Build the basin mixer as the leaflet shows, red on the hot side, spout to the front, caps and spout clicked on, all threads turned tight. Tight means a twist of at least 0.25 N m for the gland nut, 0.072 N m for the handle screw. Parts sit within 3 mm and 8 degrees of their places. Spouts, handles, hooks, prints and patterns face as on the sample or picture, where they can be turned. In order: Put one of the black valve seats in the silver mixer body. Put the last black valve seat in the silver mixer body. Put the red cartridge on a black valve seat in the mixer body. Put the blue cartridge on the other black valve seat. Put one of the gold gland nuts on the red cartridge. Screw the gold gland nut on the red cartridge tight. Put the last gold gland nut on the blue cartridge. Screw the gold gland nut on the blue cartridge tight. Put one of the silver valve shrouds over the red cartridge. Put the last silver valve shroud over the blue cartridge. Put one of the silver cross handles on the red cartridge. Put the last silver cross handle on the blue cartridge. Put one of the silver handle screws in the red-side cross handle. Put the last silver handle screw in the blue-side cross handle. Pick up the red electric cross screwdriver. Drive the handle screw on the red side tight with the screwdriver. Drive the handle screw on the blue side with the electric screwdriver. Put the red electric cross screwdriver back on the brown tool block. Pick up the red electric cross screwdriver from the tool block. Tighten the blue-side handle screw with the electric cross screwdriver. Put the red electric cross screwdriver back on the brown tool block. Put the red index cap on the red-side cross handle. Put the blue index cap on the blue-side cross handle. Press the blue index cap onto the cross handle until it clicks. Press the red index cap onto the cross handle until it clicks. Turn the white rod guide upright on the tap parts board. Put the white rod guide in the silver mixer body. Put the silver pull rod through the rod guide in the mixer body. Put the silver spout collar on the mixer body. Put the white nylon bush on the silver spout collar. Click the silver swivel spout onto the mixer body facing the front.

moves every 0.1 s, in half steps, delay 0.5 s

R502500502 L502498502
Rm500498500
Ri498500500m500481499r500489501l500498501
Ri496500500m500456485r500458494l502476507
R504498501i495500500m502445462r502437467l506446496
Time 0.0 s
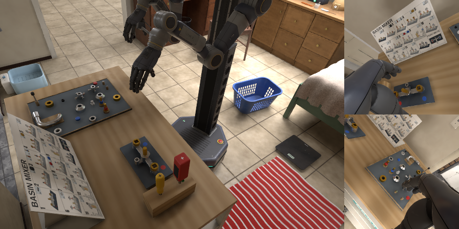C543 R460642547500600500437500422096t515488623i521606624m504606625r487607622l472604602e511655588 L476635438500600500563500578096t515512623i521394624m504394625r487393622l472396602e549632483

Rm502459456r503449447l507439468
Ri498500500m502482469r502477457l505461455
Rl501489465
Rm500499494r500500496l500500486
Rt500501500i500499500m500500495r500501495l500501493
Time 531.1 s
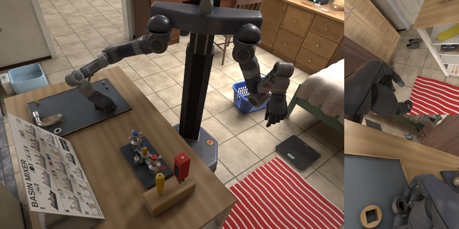C543 R422711473500600500599500484021t517521606i517571607m506544574r490540566l479539560e424666542 L616685435500600500517500599018t515476625i515431625m506456574r490460566l478461559e629700497

Rt500506499i501494499m500500497r500500497
Rt500506499m500500497r500500497l501500498
Ri501493499m500500497r500500497l500500498
Ri501493498m500500497r500500497l500500498
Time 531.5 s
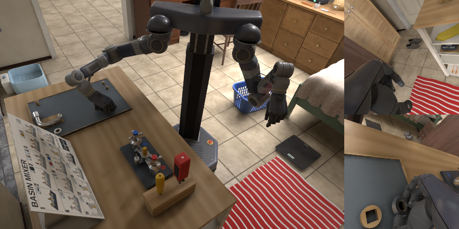C543 R422711473500600500599500484021t517520606i517570607m506544574r490540566l478539559e424666542 L616685435500600500517500599018t515476625i515431625m506456574r490460566l478461559e629700497

Rm500500497r500500497l500500498
R500498502
R500488502m500500497r500501497l500501498
R502474502
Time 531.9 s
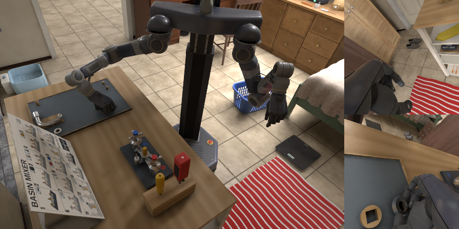C543 R422711473500600500599500484019t517523606i517569607m506544570r490540562l479539556e424666542 L616685435500600500517500599018t515476625i515431625m506456574r490460566l478461559e629700497

R502456502e488470503
R502438500t501505498m500501498r499501499l500501499e481448506
R503420497e478438503
R508406492500502500500e477428499
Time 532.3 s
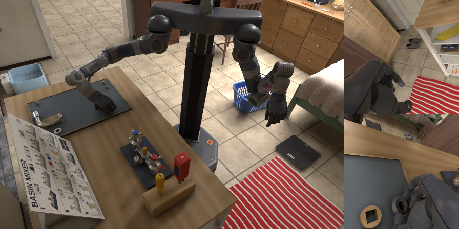C543 R422711473500600500599500484018t516523607i517569608m506544566r491540559l479539554e424666542 L616685435500600500517500599018t515476625i515431625m506456574r490460566l478461559e629700497

R519404477r500502499l500501499e478430484
R532412460e480444468
R548432442
R559454427
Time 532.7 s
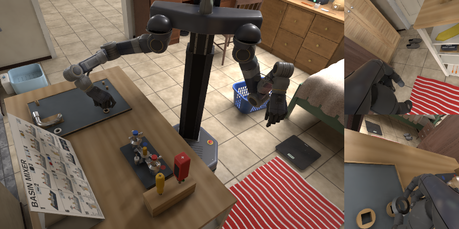C543 R422702473500600500599500484018t517523607i517569608m506544564r490541557l479541552e422660543 L616685435500600500517500599018t515476625i515431625m506456574r490460566l478461559e628700497

R564476418
R565492416e495492423
R567498415500502500500e499488422
R567498415e504490419
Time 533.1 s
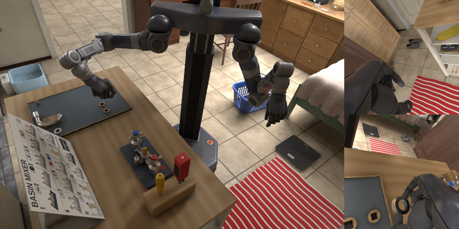C543 R427681466500600500599500483019t517523607i517569608m506545563r490543556l478542551e416644537 L616685435500600500517500599018t515476625i515431625m506456574r490460566l478461559e628700497

R567498415e510494418
R567500415e517496412
R567500415e525506410
R567498415e531502411
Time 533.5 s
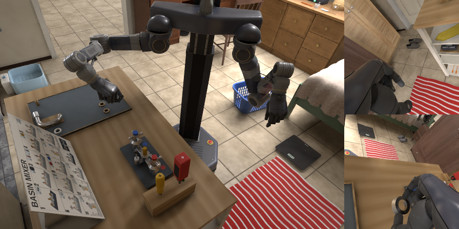C543 R440676448500600501599500483019t517523607i517569608m506545563r490543556l478542551e415642520 L616685435500600500517500599018t515476625i515431625m506456574r490460566l478461559e629700497

R567500415498502500500e536498416
R566502418e543494417
R564508418e549496419
R561518423e553496425
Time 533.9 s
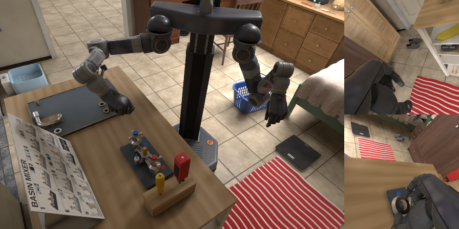C543 R453676431500600501598500483019t517523607i517569608m506545563r490543556l478542551e417641505 L616685435500600500517500599018t515476625i515431625m506456574r490460566l478461559e629700497

R548534440
R532546460
R516546480
R505536495
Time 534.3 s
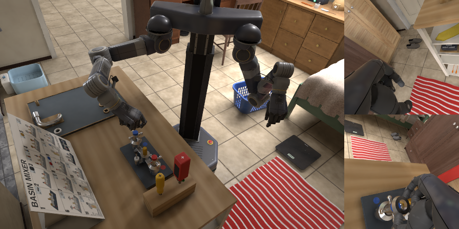C543 R467677412500600501598501482019t517523607i517569608m506545563r490543556l478542551e425640486 L616685435500600500517500599018t515476625i515431625m506456574r490460566l478461559e628700497

R498520502
hold
R500498502
hold
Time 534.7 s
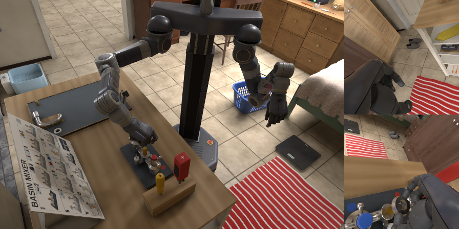C543 R479685397499600501598501482019t517523607i517569608m506545563r490543556l478542551e436643472 L617685434500600500517500599018t515476625i515431625m506456574r490460566l478461559e629700497

hold
R498502502496500499500
R498506500
R498506500496500499500
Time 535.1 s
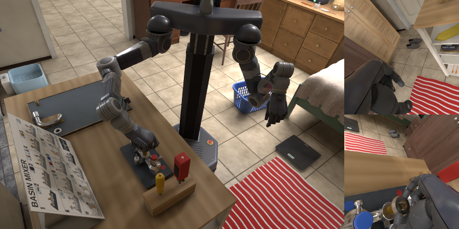C543 R479689397499600500598501482019t517523607i517569608m506545563r490543556l478542551e436645472 L617685435500600500517500599018t515476625i515431625m506456574r490460566l478461559e629700497

R500504502
R500506502
R500512502
R500518502e502504500
R498522502e502504500
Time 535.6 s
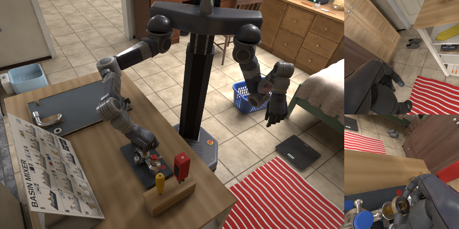C543 R478690397500600498598500482019t517523607i517569608m506545563r490543556l478542551e435646473 L616685435500600500517500599018t515476625i515431625m506456574r490460566l478461559e629700497

R498520502
R500516502
R500508502
hold
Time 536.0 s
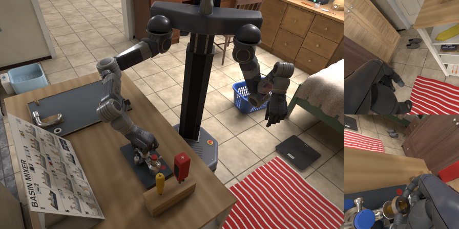C543 R479692397500600497598499482019t517523607i517569608m506545563r490543556l478542551e435647473 L617685435500600500517500599018t515476625i515431625m506456574r490460566l478461559e629700497

hold
R500496502t500504498i501495498
R500494502t500501499i500498499
R500488502t500499500i500501500
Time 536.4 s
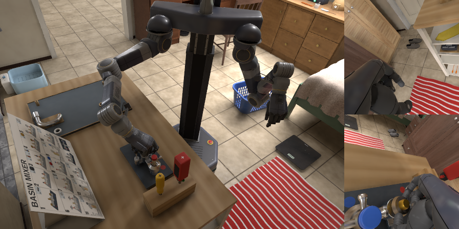C543 R478697396500600497598499482019t517523607i517569608m506545563r490543556l478542551e436648474 L616685435500600500517500599018t515476625i515431625m506456574r490460566l478461559e628700497

R500484502t500497500i500502500
Rt500496500i500503500
Rt498496500i499504500
Rt499498500m500500502r500499501l500499501
Rm500499506r500499502
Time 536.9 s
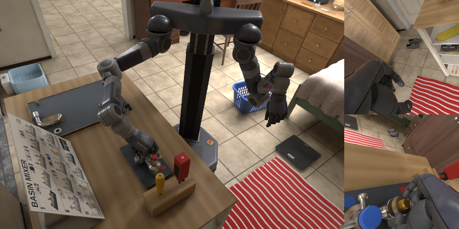C543 R478696396500600497598499482019t517523606i517570608m506545563r490543556l478542551e435648474 L616685435500600500517500599018t515476625i515431625m506456574r490460566l478461559e628700497

R501496504m500498507r500498506l500499504
R499480504m500499507r500499504l501498506
R497460503500502500500m500500505
R485444507500508500500m500500504r500498503l500500503
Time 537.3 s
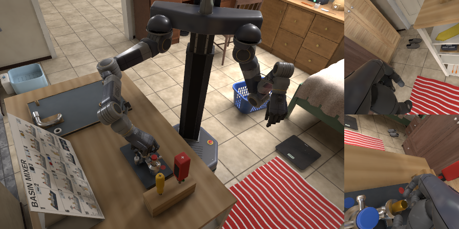C543 R478694396500600497598499482026t516519607i517574608m506545563r490543556l478542551e435647474 L617685435500600500517500599018t515476625i515431625m506456574r490460566l478461559e628700497

R469440515500516500500t500499500i500502500r500498503l500500502e476470520
R440460526502526500500r500499503e461480546
R417484533502534498500r500500502e454496562
R407502535500538498500l501500501e455508572
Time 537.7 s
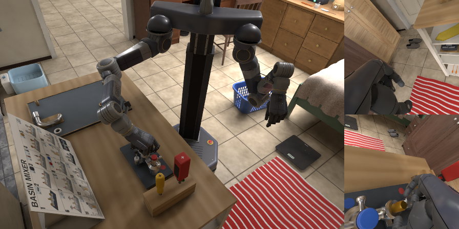C543 R478692397500600497598499482025t516518607i516575608m506543571r490541561l478540556e435646474 L616685435500600500517500599018t515476625i515431625m506456574r490460566l478461559e628700497

R411510534500538500500r500501501e462508568
R417512533500538500500r500501501e469512564
R421512532500538500500e474508565
R423510532500538500500l500499500e479506560
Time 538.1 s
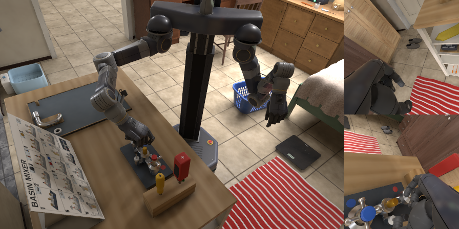C543 R469682400500600498594500467027t517518607i516576608m506543574r490539564l478540558e427642483 L617685435500600500517500599018t515476625i515431625m506456574r490460566l478461559e628700497

R423510530502536500500e484502555
R425510529502536500500
R427510529500538500500
R429510530500538500500
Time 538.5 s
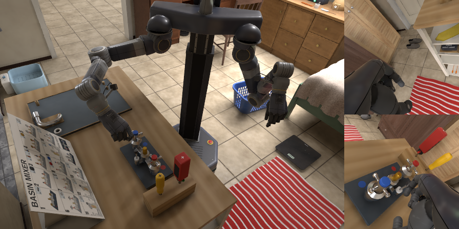C543 R450684407500600498581499441027t517517607i516576608m506543574r490540565l479540559e420644499 L616685435500600500517500599018t515476625i515431625m506456574r490460566l478461559e628700497

R427510529500538500500e494500544
R427510529500538500500e495496540
R427508529500538500500e497496540
R427508529500538500500e498496535
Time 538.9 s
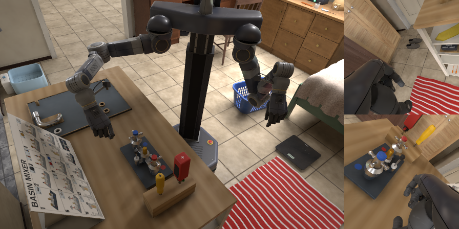C543 R433687414500600499561499421027t517517607i516577608m506543574r490540566l479539559e416645511 L616685435500600500517500599018t515476625i515431625m506456574r490460566l478461559e628700497

R427510529500538502500
R425510531500538500500
R425510531500538500500
R423510530500538500500e501496522
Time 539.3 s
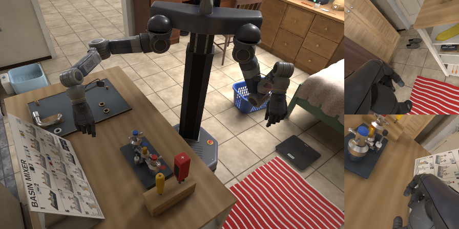C543 R419689419500600499539499408027t517517607i516577608m506543574r490540566l479539559e416645519 L616685435500600500517500599018t515476625i515431625m506456574r490460566l478461559e628700497

R421510530500538500500e499490515
R415512533500538500500e501496512
R415516533502536500500e502498508
R421522532502534502500e500502500
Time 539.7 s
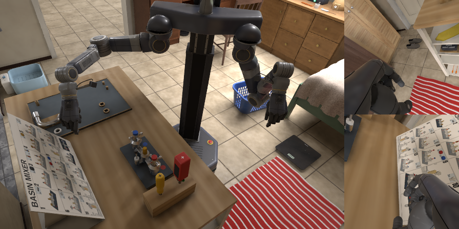C543 R400692426501600499508499400027t517517607i516577608m506543574r490540566l479539559e416646528 L616685435500600500517500599018t515476625i515431625m506456574r490460566l478461559e628700497

R428528528500532502500e499506496
R451536519500524500500
R474536512500514500500
R493522506
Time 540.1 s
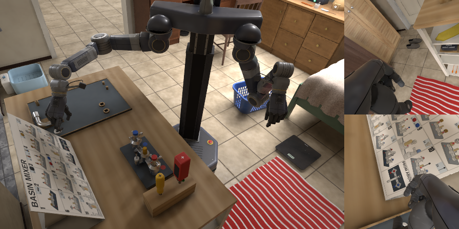C543 R384694432501600499482499402027t517517607i516577608m506543574r490540566l479539559e416645530 L616685435500600500517500599018t515476625i515431625m506456574r490460566l478461559e628700497

R500506502
hold
R502498502
hold
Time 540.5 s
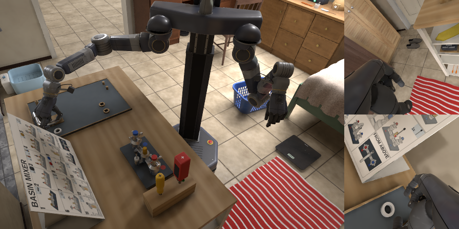C543 R369701438501600500460500408027t516517607i516577608m506543574r490540566l479539559e416646530 L616685435500600500517500599018t515476625i515431625m506456574r490460566l478461559e629700497

hold
R509508496
R519520492500500502500
R519530492
R509534496
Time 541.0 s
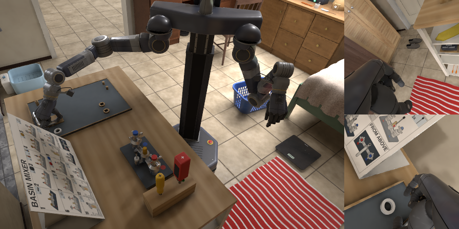C543 R368704438501600500458500409027t516517607i516577608m506543574r490540566l479539559e416648530 L616685435500600500517500599018t515476625i515431625m506456574r490460566l478461559e629700497

R504530501
R502520502
R500508502
hold
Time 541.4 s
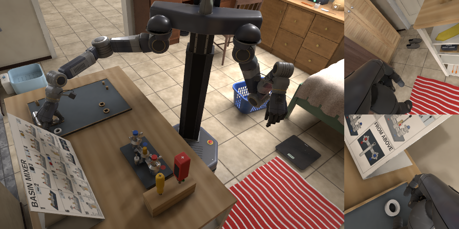C543 R370708437500600500458500409027t516517607i516577608m506543574r490540566l479539559e416650529 L616685435500600500517500599018t515476625i515431625m506456574r490460566l478461559e629700497

hold
hold
hold
Rt500505500i500496500
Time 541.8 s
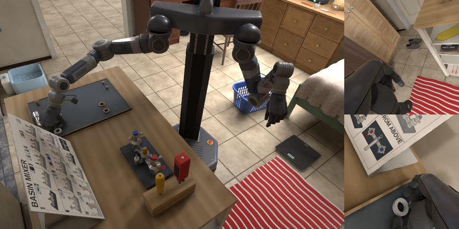C543 R370713436500600500459500409027t516517607i516576607m506543574r490540566l479539559e417652529 L616685435500600500517500599018t515476625i515431625m506456574r490460566l478461559e629700497

Ri500495500
Rt500505500
Ri500495501
Ri500495501
R502498502
Rt501503500i501495500
Rt500501499i500498499
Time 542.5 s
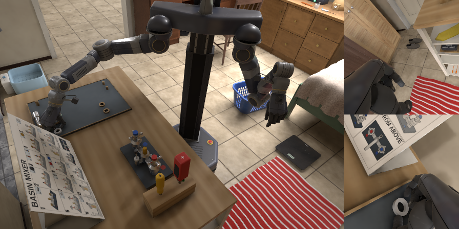C543 R370713436500600500458500409021t517521607i517573607m506543574r490540566l479539559e417653529 L616685435500600500517500599018t515476625i515431625m506456574r490460566l478461559e629700497

Rt500503498i500497498m500500498r500500498l500501498
Rt500505498i501495498m500500497r500500497l501500497
Ri501495498m500500497l501501497
Rt500506499i501493498m500500497r500500497l501501497
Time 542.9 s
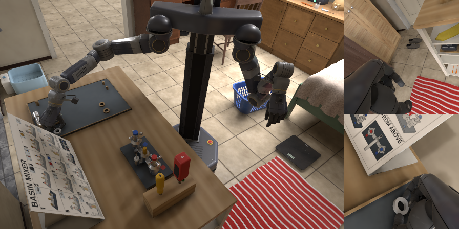C543 R370713436500600500458500409018t516523607i517569608m506543574r490540566l479539559e417652529 L616685435500600500517500599018t515476625i515431625m506456574r490460566l478461559e629700497

Rm500500497r500500497
Rm500500497l500500498
Rm500500497r500500497l500500498
hold
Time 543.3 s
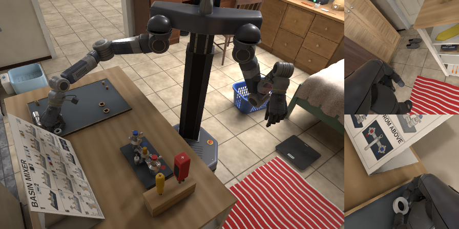C543 R371713436500600500458500409016t517524606i517568607m506543572r490540563l479539557e417652529 L616685435500600500517500599018t515476625i515431625m506456574r490460566l478461559e629700497

R502488502m500500497r500501497l500501498e498488502
R504474501e497482503
R512460497500492502500e497480505
R527452492500484500500m500501498r499501499l500501499e497482505
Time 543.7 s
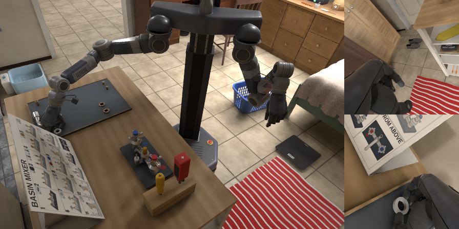C543 R371713436500600500458500409015t517525607i517567607m506543568r490540560l479540554e417652529 L616685435500600500517500599018t515476625i515431625m506456574r490460566l478461559e629700497

R550454485500476500500e497484503
R570462476500468500500e498488498
R582472471500464500500m500501499r500502499e499494494
R584480471500464500500e500500490
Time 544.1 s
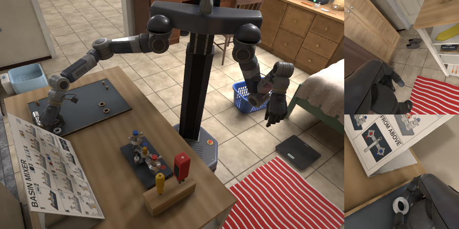C543 R371710436500600500458500409015t517525607i517567608m506543565r491541557l479541552e417650529 L616685435500600500517500599018t515476625i515431625m506456574r490460566l478461559e628700497

R580482472500464500500e501504485
R578484474500464498500e500502482
R576484475500464498500e499500478
R574482475500464500500e500502473
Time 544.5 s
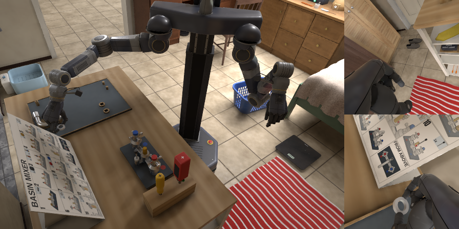C543 R380701433499600500475500403016t517525607i517567608m506544563r490542557l478542551e416647530 L616685435500600500517500599018t515476625i515431625m506456574r490460566l478461559e629700497

R572482476500464500500e500498473
R570484476500464500500
R570484476500464500500
R571484478500464500500
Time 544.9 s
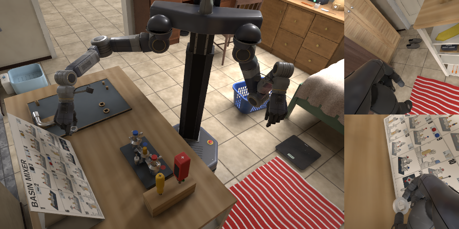C543 R400697426500600500505500400016t517525607i517567608m506545562r490543556l478542551e416647526 L616685435500600500517500599018t515476625i515431625m506456574r490460566l478461559e628700497

R571486478500464500500e503494460
R570484476500464498500
R570484476500464498500
R570484476500464500500
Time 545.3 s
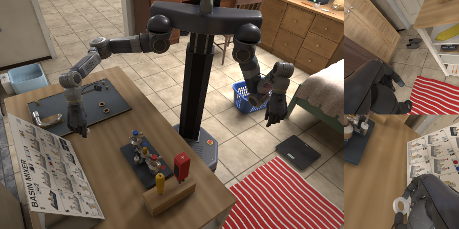C543 R415694420499600500532500405016t517525607i517567608m506545562r490543556l478542551e416647519 L616685435500600500517500599018t515476625i515431625m506456574r490460566l478461559e628700497

R571484478500464500500
R571484478500464500500e514488444
R572484476500464500500e517484441
R574484475500464500500
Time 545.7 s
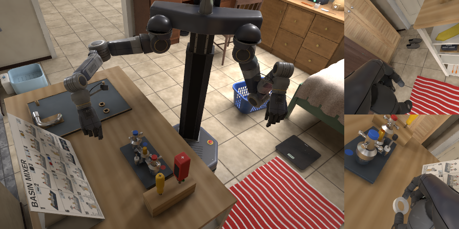C543 R430691414499600500557500418016t517525607i517567608m506545562r490543556l478542551e417646510 L616685435500600500517500599018t515476625i515431625m506456574r490460566l478461559e628700497

R578484474500464500500
R580484474500464500500
R582484471500466500500e540488430
R582490471500466500500e544482431
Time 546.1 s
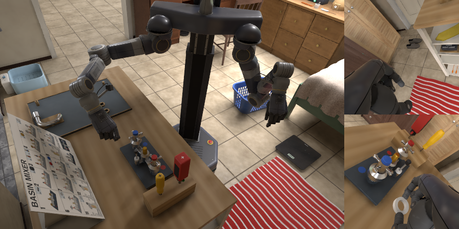C543 R446688409499600500577500436016t517525607i517567608m506545562r490543556l478542551e420644498 L616685435500600500517500599018t515476625i515431625m506456574r490460566l478461559e629700497

R576500475500470500500
R563512480500476500500
R539522489500484500500
R516526496500492500500
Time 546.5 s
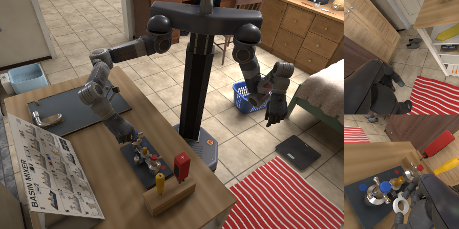C543 R463684403500600500592500460016t517525607i517567608m506545562r490543556l478542551e427643483 L616685435500600500517500599018t515476625i515431625m506456574r490460566l478461559e629700497

R504518501
R500506502
hold
hold
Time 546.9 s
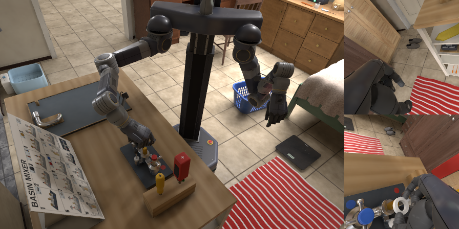C543 R478686397499600500598501480016t517525607i517567608m506545562r490543556l478542551e435643472 L617685435500600500517500599018t515476625i515431625m506456574r490460566l478461559e629700497

R497502503496500501500
R495504503495500503500
R497504503
R498504502
